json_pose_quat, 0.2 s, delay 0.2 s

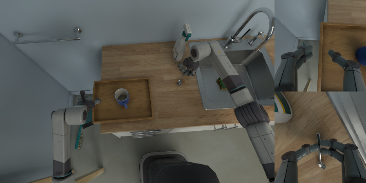R 726 -106 929, 2 5 -100, -54 -84 -5, 1, tips 0 -12 130, 12 7 129, -12 7 130. L 565 487 982, 59 0 -81, 0 -100 0, 42, tips 0 30 146, 12 -28 147, -12 -29 147. Camera 269 229 1816, 36 -1 -93, -7 -100 -1
{"right": {"position": [0.726, -0.106, 0.929], "rotation": [0.025, -0.958, 0.284, -0.004], "gripper": 0.001, "thumb": [0.000, -0.012, 0.130], "index": [0.012, 0.007, 0.129], "middle": [-0.012, 0.007, 0.130]}, "left": {"position": [0.565, 0.487, 0.982], "rotation": [0.002, 0.951, 0.001, 0.308], "gripper": 0.042, "thumb": [0.000, 0.030, 0.146], "index": [0.012, -0.028, 0.147], "middle": [-0.012, -0.029, 0.147]}}

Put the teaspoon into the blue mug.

{"right": {"position": [0.726, -0.106, 0.943], "rotation": [0.025, -0.958, 0.284, -0.003], "gripper": 0.000, "thumb": [0.000, -0.006, 0.126], "index": [0.012, 0.004, 0.128], "middle": [-0.012, 0.004, 0.129]}, "left": {"position": [0.565, 0.488, 0.982], "index": [0.012, -0.029, 0.147]}}
